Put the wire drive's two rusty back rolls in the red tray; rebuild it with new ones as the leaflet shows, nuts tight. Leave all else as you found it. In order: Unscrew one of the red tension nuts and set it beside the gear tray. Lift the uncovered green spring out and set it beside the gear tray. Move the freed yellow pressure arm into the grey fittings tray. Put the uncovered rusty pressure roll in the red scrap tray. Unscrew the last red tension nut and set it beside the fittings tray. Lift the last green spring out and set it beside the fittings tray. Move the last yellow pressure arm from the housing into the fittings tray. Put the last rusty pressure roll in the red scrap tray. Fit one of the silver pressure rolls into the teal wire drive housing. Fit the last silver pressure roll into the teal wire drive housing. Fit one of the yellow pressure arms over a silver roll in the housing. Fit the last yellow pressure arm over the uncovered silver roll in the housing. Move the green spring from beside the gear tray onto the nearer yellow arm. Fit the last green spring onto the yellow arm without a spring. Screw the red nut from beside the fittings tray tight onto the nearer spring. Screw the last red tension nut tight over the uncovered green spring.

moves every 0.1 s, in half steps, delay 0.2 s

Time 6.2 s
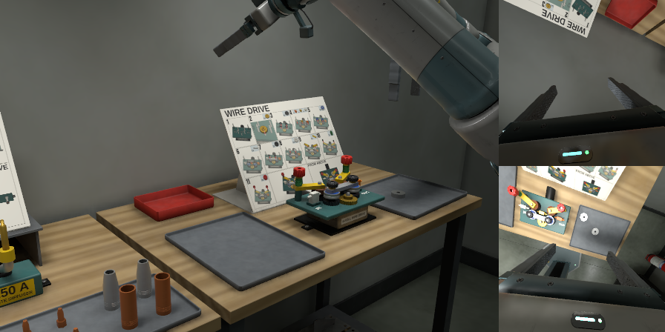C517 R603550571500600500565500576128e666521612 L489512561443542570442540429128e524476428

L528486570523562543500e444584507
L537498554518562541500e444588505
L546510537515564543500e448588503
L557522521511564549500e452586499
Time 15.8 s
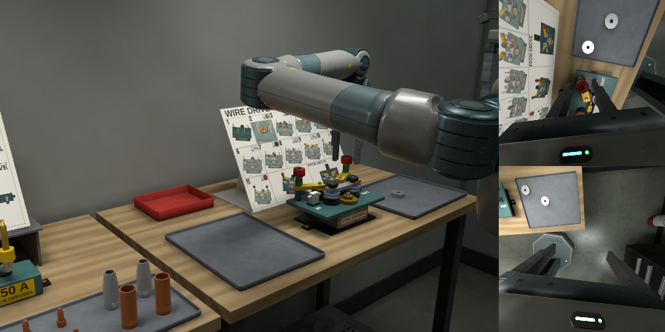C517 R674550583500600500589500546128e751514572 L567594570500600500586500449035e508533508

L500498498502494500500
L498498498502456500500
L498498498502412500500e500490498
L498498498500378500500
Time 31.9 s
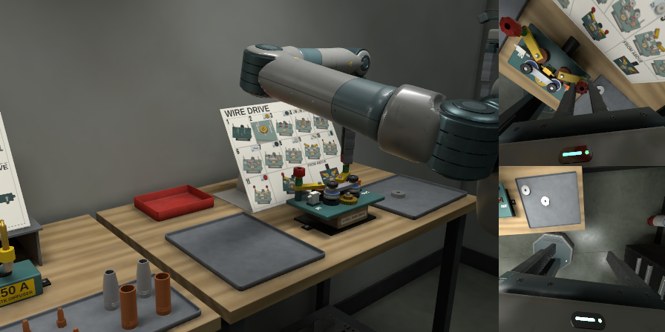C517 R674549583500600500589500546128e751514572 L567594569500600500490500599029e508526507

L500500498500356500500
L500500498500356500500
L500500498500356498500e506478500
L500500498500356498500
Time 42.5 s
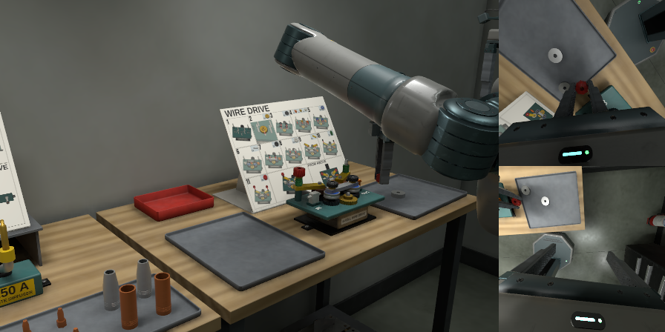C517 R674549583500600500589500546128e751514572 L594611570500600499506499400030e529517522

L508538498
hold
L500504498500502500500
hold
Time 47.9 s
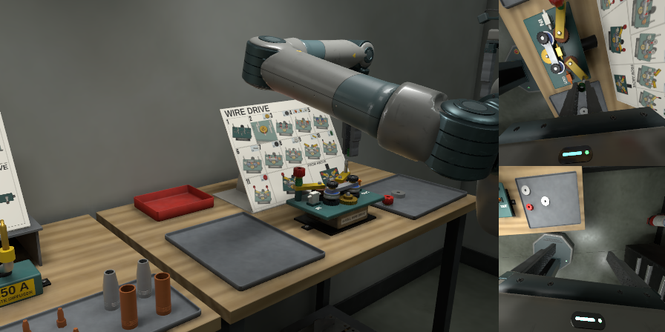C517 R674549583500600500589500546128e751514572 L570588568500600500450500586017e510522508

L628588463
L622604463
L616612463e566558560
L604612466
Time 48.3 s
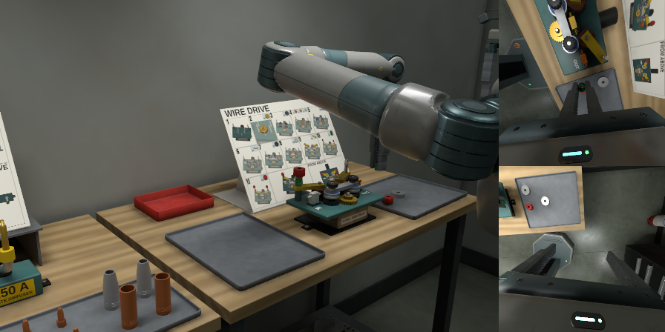C517 R674549583500600500589500546128e751514572 L590599563499600499450500586017e518525516

L586606471
L561588478
L537568486
L518542493
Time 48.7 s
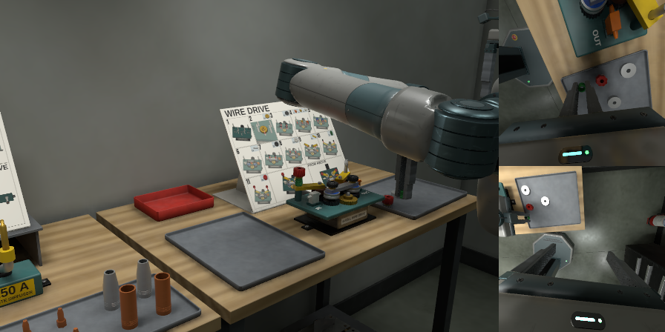C517 R674549583500600500589500546128e751514572 L607617558500600499450501586017e528534525

hold
hold
hold
hold
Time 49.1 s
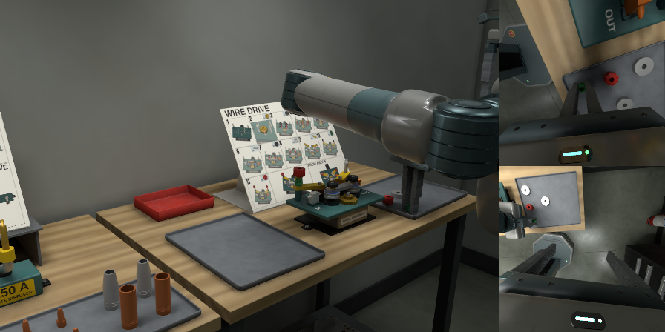C517 R674549583500600500589500546128e751514572 L610625557500600499450501586017e532541528

L498498498502500500515
L498498498502500500512
hold
L500498498500500500500
L500486498500502500500
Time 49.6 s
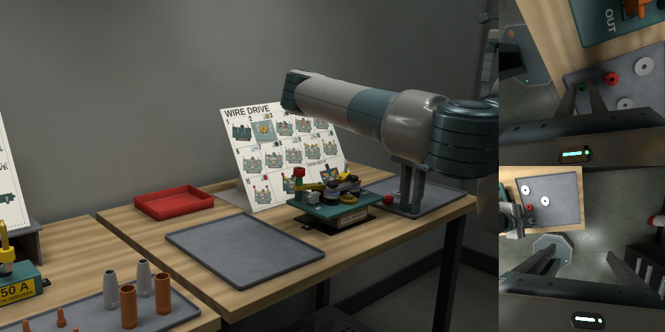C517 R674549583500600500589500546128e751514572 L610625557500600500450500587029e532541528

L498462498500506500500
L488440499500526500500
L474426502500558500504
L458424504500586500500
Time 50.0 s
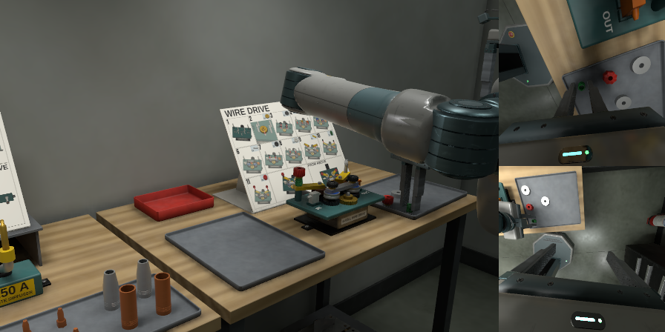C517 R674549583500600500589500546128e751514572 L610622558500600500452500588029e532539528

L446426507500604500500
L438430508500610500500
L434432510500612500500
L432436510500610500500e460474466
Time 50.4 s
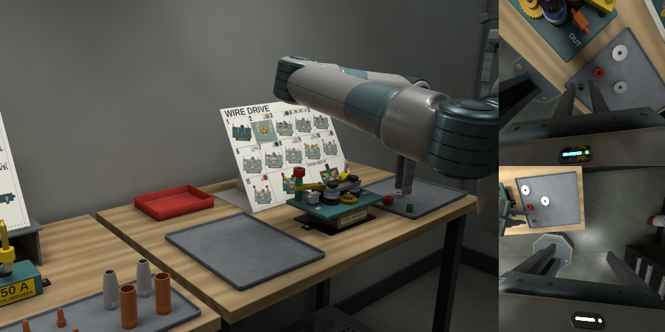C517 R674549583500600500589500546128e751514572 L603610559500600500497500600033e527533524

L430438510500610500500
L428440510500612500504
L426442510500612500500
L424446510500612502497
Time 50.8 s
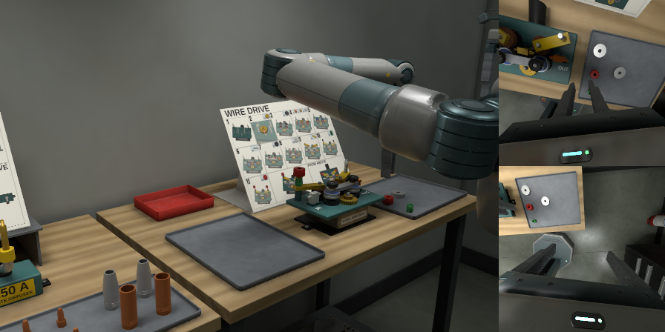C517 R674549583500600500589500546128e751514572 L591598561501600500563500578037e518528517

L423448513502612502500
L419454513502612502500
L415462513500612500500e464504466
L420486511500610500500e468510470
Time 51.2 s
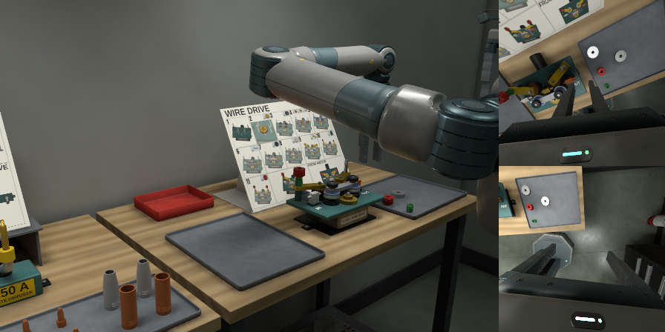C517 R674549583500600500589500546128e751514572 L580590563500600500594500533034e513528512

L432516508500606500500
L452548505500586502500
L474570504500554502500
L490576501
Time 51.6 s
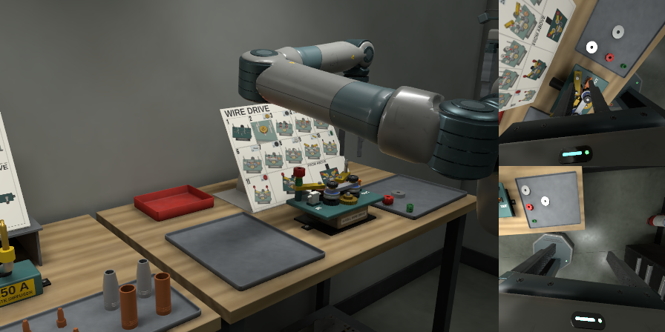C517 R674549583500600500589500546128e751514572 L568589565501600500596499472034e507529507

L496568498
L498548496502502500500
hold
hold
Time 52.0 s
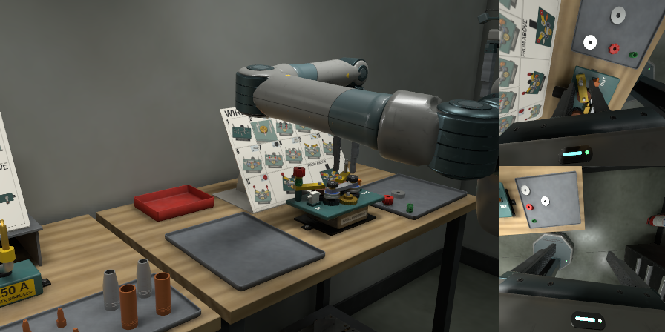C517 R674549583500600500589500546128e751514572 L565601566500600499590500457034e505537506

hold
hold
L500500498500500500466
hold
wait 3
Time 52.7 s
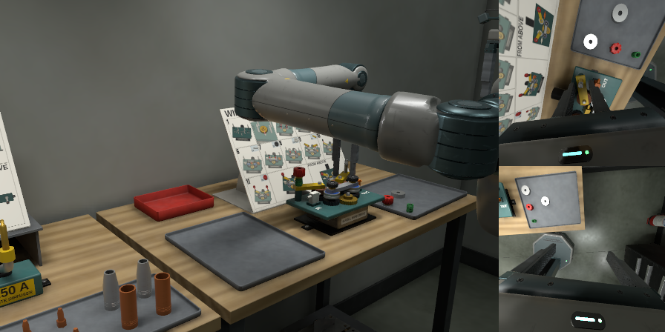C517 R674549583500600500589500546128e751514572 L565603566500600500590500457034e505539506

hold
L500492498
L500470498
L500444498
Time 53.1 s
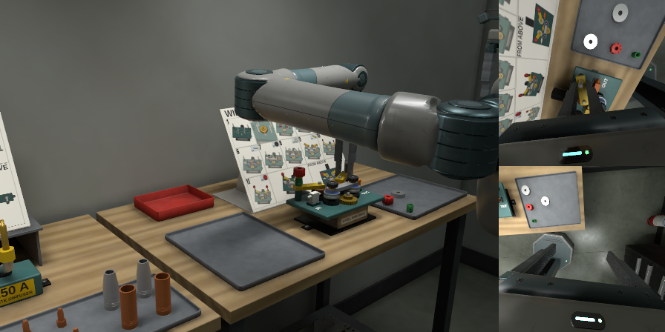C517 R674549583500600500589500546128e751514572 L565603566500600500590500457021e505539506

L500428496
L500428496
L500446496
hold
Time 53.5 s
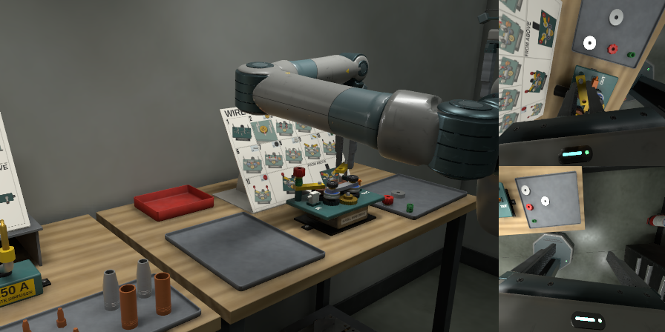C517 R674549583500600500589500546128e751514572 L565595566500600500590500457021e505535506

hold
hold
hold
L475482479500494500500
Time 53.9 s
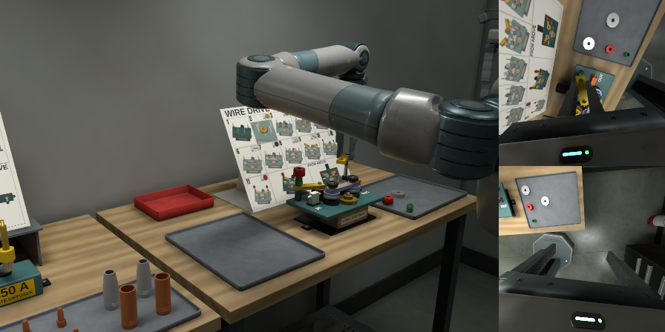C517 R674549583500600500589500546128e751514572 L565590566500600500590500457021e506532506

L448468461500488500500
L412458435500482500500e439482419
L389458418500478500500e428482396
L374466407500476500500e423490378
L370476401500474500500e426496368
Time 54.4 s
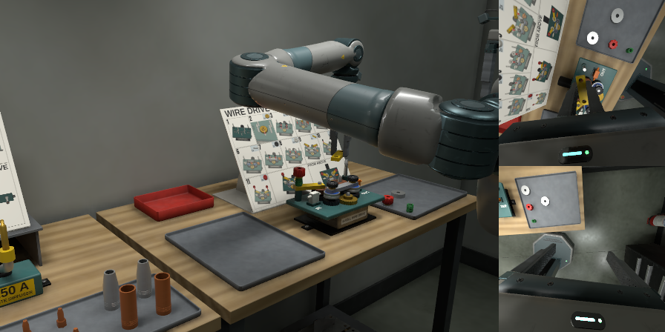C517 R674550583500600500589500546128e751514572 L559587561500600500592500461021e501530499

L370492399498474500500
L370506401498474500500
L372526403498474500500
L374546407498474500500
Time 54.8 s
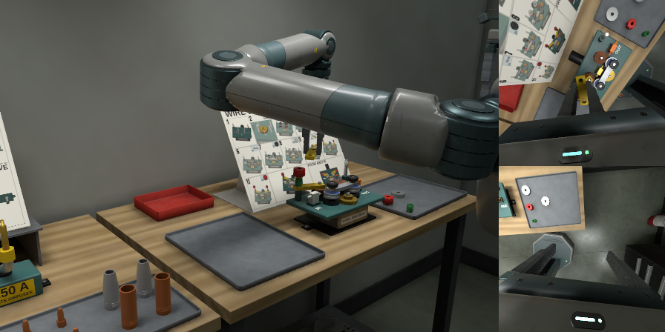C517 R674549583500600500589500546128e751514572 L538582546500600501597500475021e488529478

L385570413498474502500e467542378
L397594422498474502500e476546389
L416618437500474502500
L435632450500474500500
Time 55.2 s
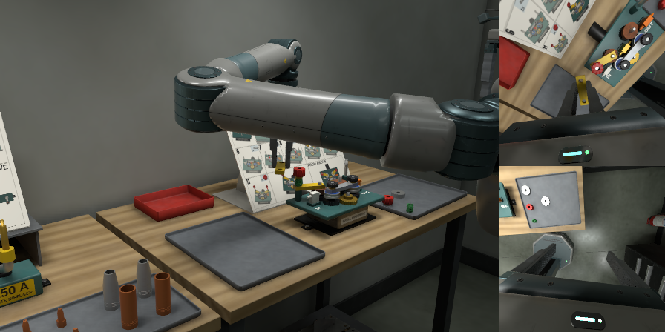C517 R674549582500600500589500546128e751514572 L517589531501600500599499490021e480535456

L456634464500476500500
L473626478500478502500
L487602487500482502500
L496576492
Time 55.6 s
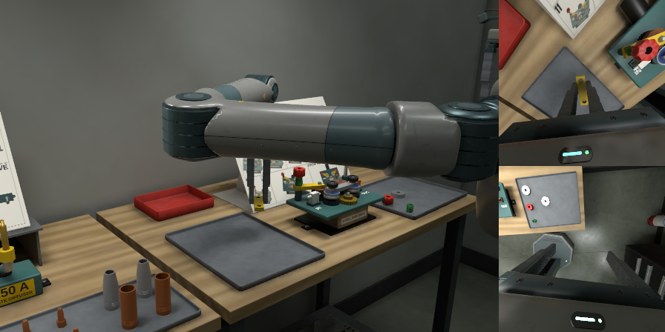C517 R673549582500600500589500546128e751515572 L505610522501600499600499504021e477544442

L500544496502494500500
hold
hold
hold
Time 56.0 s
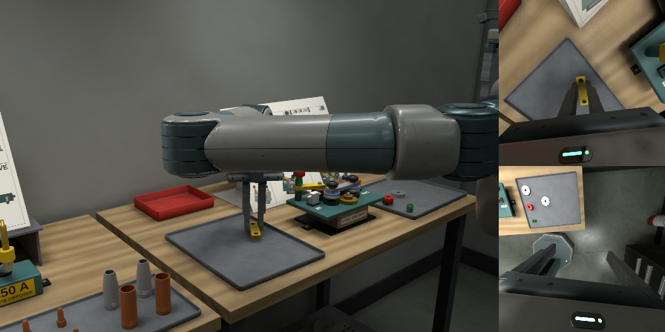C517 R673549583500600500589500546128e751515572 L503624521500600499599500512021e477550440

hold
hold
L500498498500500500514
L500498498500500500511
L500494498500498500500
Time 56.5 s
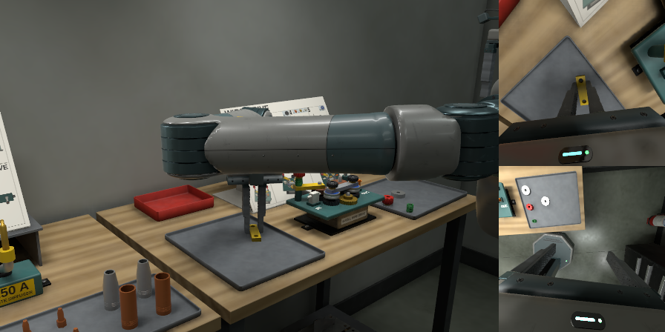C517 R673549583500600500589500546128e751515572 L503625521500600500599500513021e477550440

L502468500500496500500e500484506
L504434502500492500505e498468504
L510394505500486502500
L519370511500480502507
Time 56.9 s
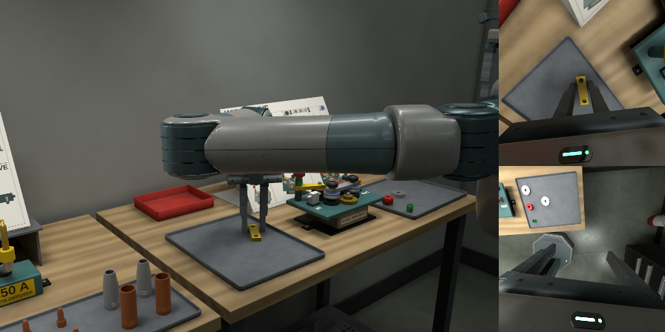C517 R673549583500600500589500546128e751514572 L503624521501600500599499514032e477550440

L535360520500478500500
L552362529500476500504
L573376542500476500500
L589392553500474500504e520442597
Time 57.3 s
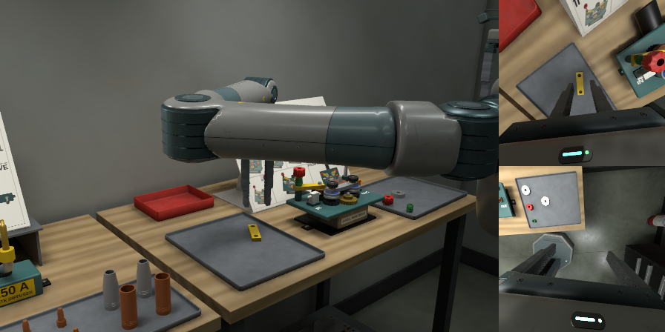C517 R673549582500600500589500546128e751514572 L507602523500600500597500525045e478540444

L606418564498474500500e527446613
L618442573500474498500e535450622
L627470577500476498500
L629490579500476500500
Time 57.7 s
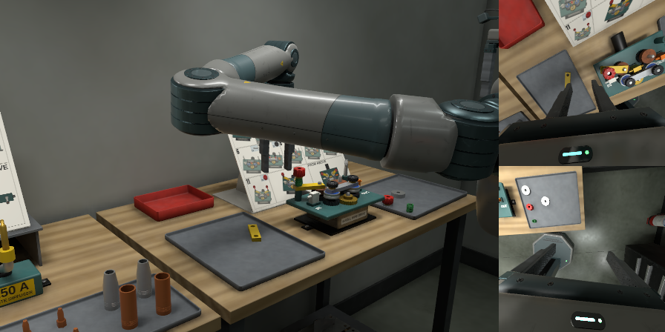C517 R673549583500600500589500546128e751514572 L519587531500600500593500537049e480533456

L629514579500476500500
L627532577500476500504
L620554571500476498500
L608572564502476498497e558528603
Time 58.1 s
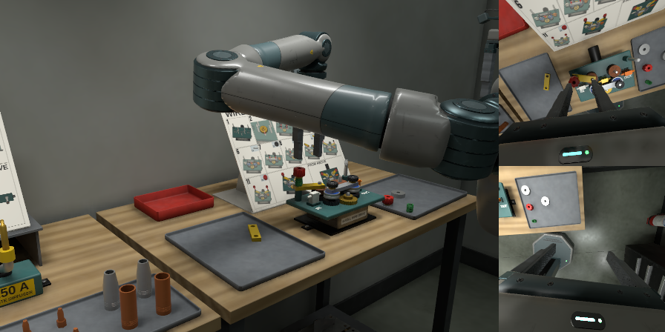C517 R674549583500600500589500546128e751514572 L539584544500600500587501550049e488528478

L579584546502480498500e542538574
L550588527502486500500e527542547
L523578511502492500500
L508562504
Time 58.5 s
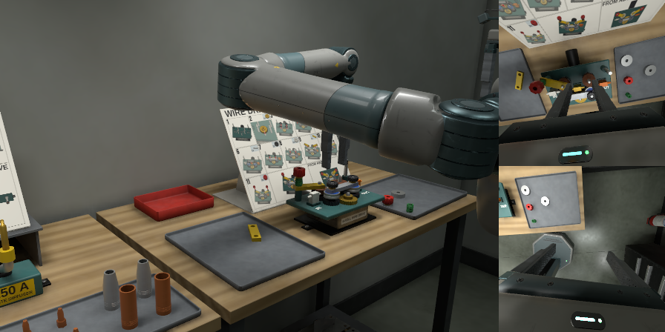C517 R674549583500600500589500546128e751514572 L558594555500600499579501561050e497532496

L500536500
L500518498
hold
hold
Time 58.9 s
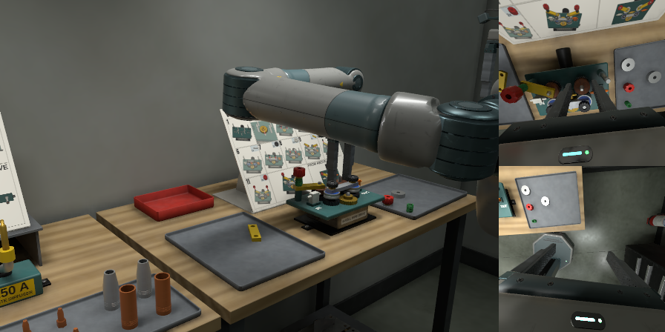C517 R674549583500600500589500546128e751514572 L561606557500600500577500564050e499538499

hold
L498498496500500500460
L498498496500500500460
L500498496500500500461
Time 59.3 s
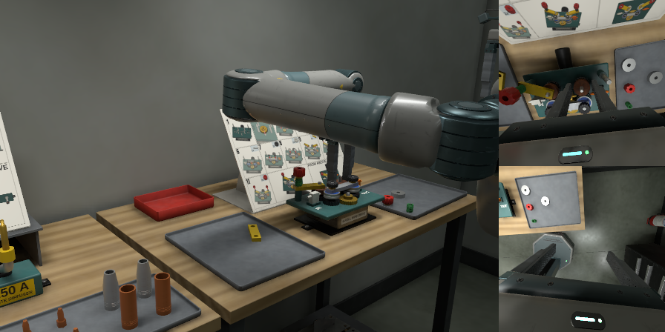C517 R674549583500600500589500546128e751514572 L561606557500600500577500564050e499538499

hold
L500494498
L500476498
L500456498
L500442498
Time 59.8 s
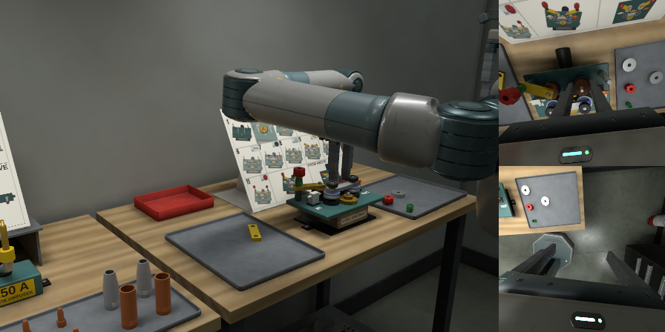C517 R674549583500600500589500546128e751514572 L561606557500600500577500564040e499538499

L500442498
L500458498
L498476498
hold
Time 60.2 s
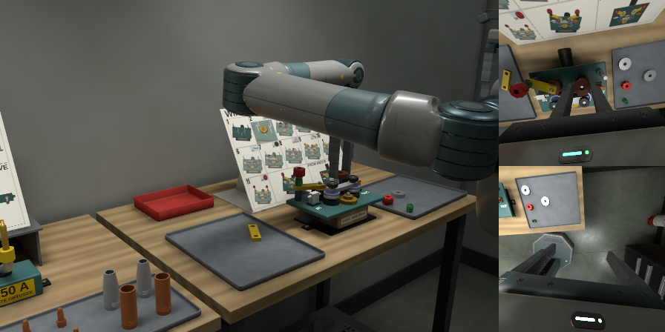C517 R674549583500600500589500546128e751514572 L561599557500600500577500564040e499534498

hold
hold
L485470489500496500500
L467446478500494500500
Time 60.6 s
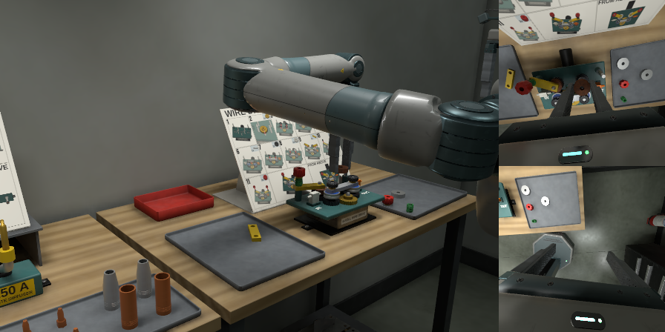C517 R674549583500600500589500546128e751514572 L560596557500600500577500564040e499532498

L432434460502492498500
L399440446500490498500e447476409
L370456437500488500500e440486391
L358468438500486500500e443494387
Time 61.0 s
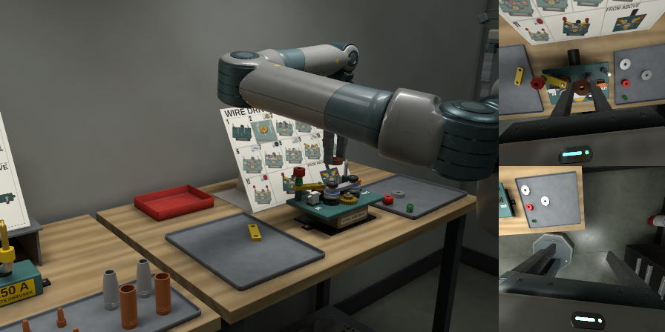C517 R674550583500600500589500546128e751514572 L554589554500600500575500566040e497529494

L352484442500486502500
L349494451500486502500
L345502459498486502500
L344508467498486500500
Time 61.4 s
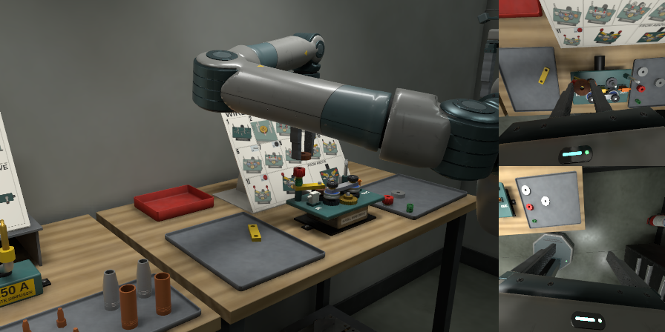C517 R674549582500600500589500546128e751514572 L531584544501600500570499572040e487528475

L345516479500486500500e480518437
L343524489500488502500
L344530503500488502500
L347538515500486502500
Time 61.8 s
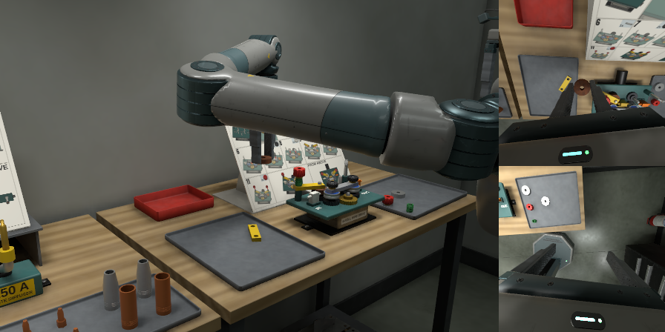C517 R674549583500600500589500546128e751514572 L505586540501600500564499577040e481532460

L354546531500486502500
L360556544500486504500
L371564560502488504500
L382574571502486504500
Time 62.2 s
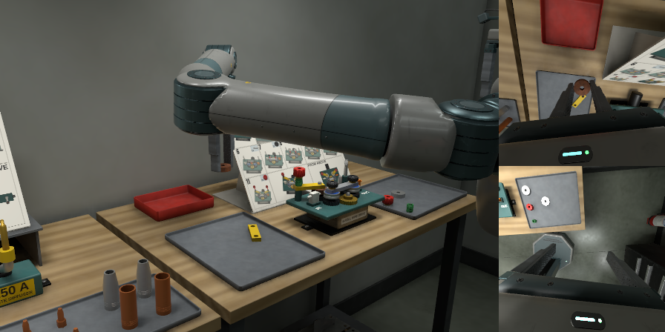C517 R673549582500600500589500546128e751514572 L480592543502600499558499581040e480535458

L398586580502486504500
L415598583500488504500
L438606574500488504500
L459604558500490504500
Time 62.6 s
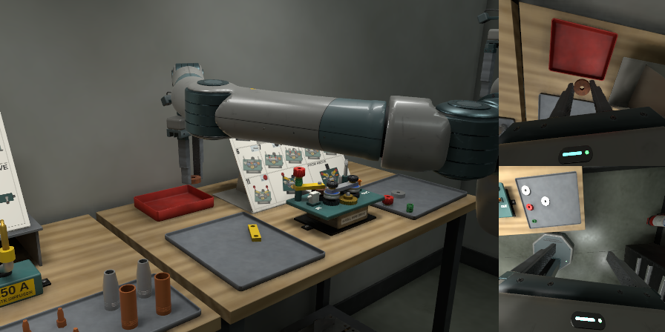C517 R673549583500600500589500546128e751514572 L461605554502600500552499586040e483540470

L478588535502492504500
L491568519502494504500
L498540508
L502520504
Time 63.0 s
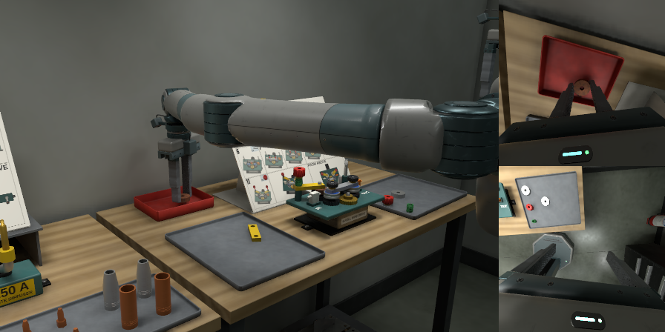C517 R673549583500600500589500546128e751514572 L454621563501600499547500588040e490549486

hold
L504502500
hold
hold
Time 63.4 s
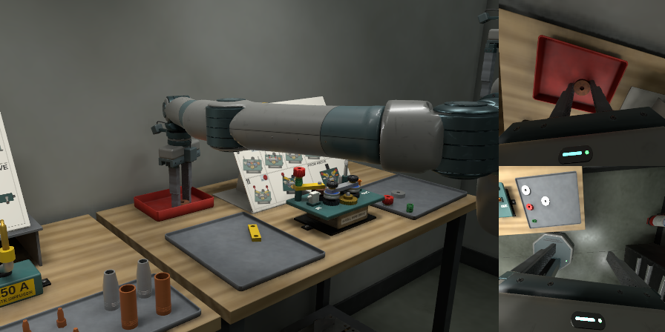C517 R674549582500600500589500546128e751514572 L453625564500600500546500589040e491551487

L504502500500500500515
L504502500500500500509
hold
hold
L504484496
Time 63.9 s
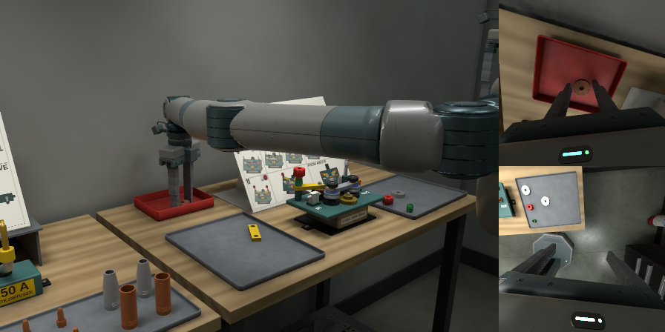C517 R674549583500600500589500546128e751514572 L454625564500600499546501589048e492551488

L505456490
L517430475
Re498500502 L535416452e464454430
L554412433502500500503
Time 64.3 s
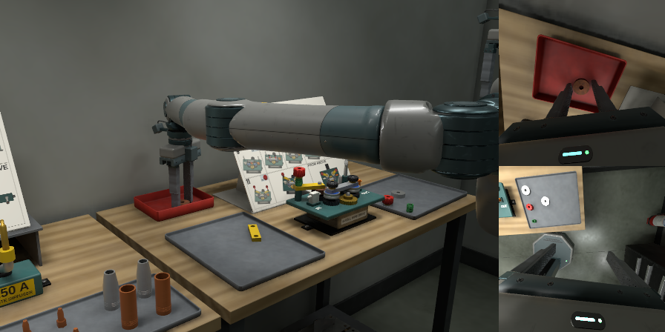C517 R673549583500600500589500546128e751514572 L454623564500600499546500589049e491550487

L573414416
L591418409500502498495
L607422408498506498500
L617426413498518498500
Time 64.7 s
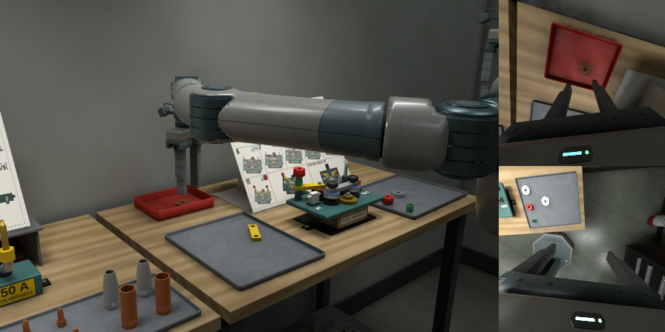C517 R674549582500600500589500546128e752514572 L461610555499600501546500589052e484543472

L626428423498548498500
L634432432498576496500
L641436448498598496500e499472478
L646440461498606496500
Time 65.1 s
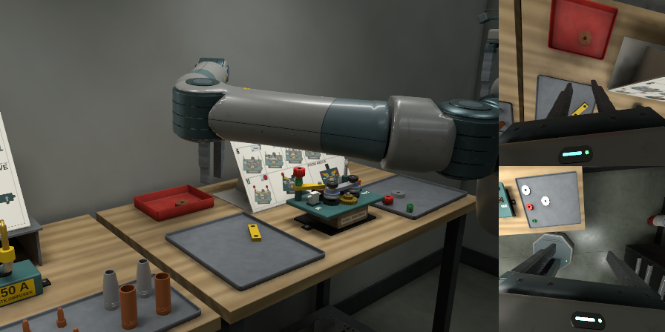C517 R673549582500600500589500546128e751514572 L479598541498600501554500584047e479538455

L651448479498610498500
L656454495498610498500
L657468515498610498500
L648486529498606498500e526486595
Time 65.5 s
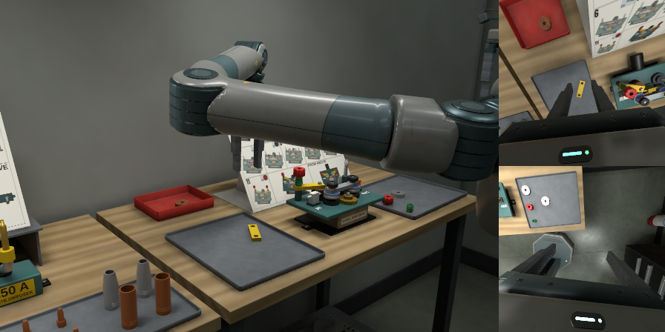C517 R674549582500600500589500546128e751514572 L502588534499600501591500542047e479534453

L620516533498592498500
L584540529500574498500
L547552517500546498500
L522550507
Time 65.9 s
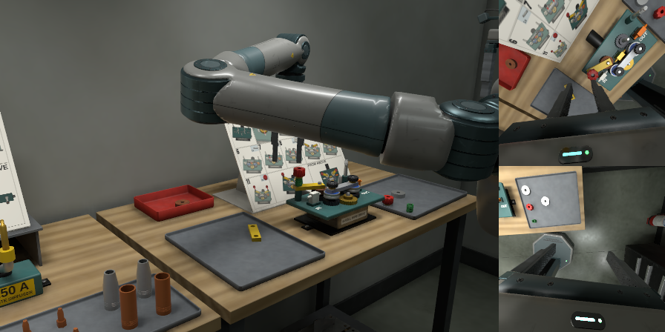C517 R674549583500600500589500546128e751514572 L526585538499600500599501484047e483531466

L508534500
hold
hold
hold
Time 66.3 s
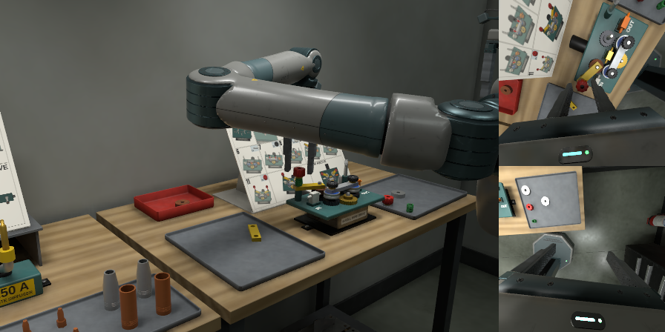C517 R674549583500600500589500546128e751514572 L531593540500600500593500464047e484536470

hold
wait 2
L500498500500500500460
L500498500500500500460
L500498500500500500460
